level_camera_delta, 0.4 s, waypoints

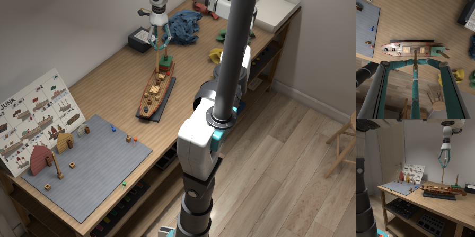R -37 1209 1470, 0 100 1, 71 0 71, 6, tips 0 -11 199, 9 5 199, -7 3 199. Base. Camera 1524, 3 76 65, 100 -5 0

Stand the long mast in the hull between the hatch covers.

R503510500500498500494t500506498i494494497m502498499 B500500500
